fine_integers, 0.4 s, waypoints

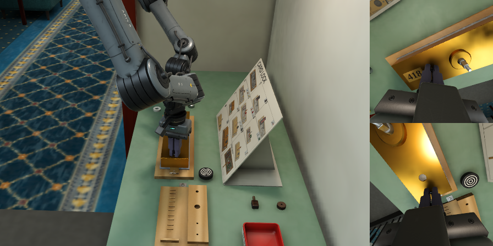R 251 -82 71, 0 0 -100, 96 -30 0, 8. L 250 115 71, 0 0 -100, -58 -82 0, 8. Base. Camera 288 -1109 849, -1 84 -54, 100 2 2
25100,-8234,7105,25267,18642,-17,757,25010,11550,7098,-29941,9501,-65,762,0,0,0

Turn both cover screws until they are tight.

25098,-8313,7108,30745,6345,-9,0,25016,11346,7091,-23224,21126,-61,0,11,0,0
